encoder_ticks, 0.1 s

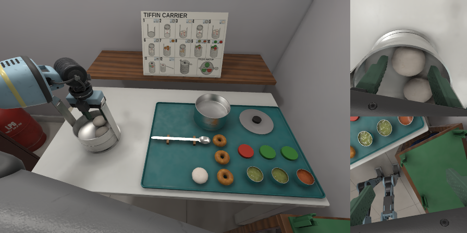R joints 11 121 24 126 119 -79 43, 368 -342 318, 0 -1 -100, 0 -100 1, 110. L joints 100 68 -88 96 -97 79 40, 485 436 94, 0 0 -100, 22 -98 0, 62. Torso joints 426. Base. Head 16 49. Camera 178 21 571, 63 18 -76, 27 -96 0
2171,3428,2322,3479,3403,1150,2540,110,3186,2826,1048,3136,950,2947,2507,62,426,0,0,2048,2227,2611

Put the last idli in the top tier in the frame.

2171,3428,2322,3479,3403,1151,2540,110,3232,2840,1081,3159,976,3023,2510,62,426,0,0,2048,2227,2611
